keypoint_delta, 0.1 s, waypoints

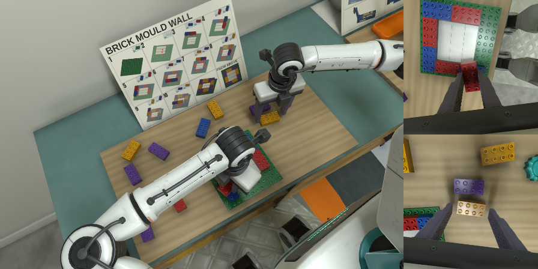R 169 775 429, 0 100 0, 96 0 29, 78. L 30 736 198, 0 100 0, 71 0 -70, 30. Base. Camera 834, -6 90 43, 100 6 0

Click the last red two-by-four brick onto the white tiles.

R500500500 L530508501477500521525500483 B500500500
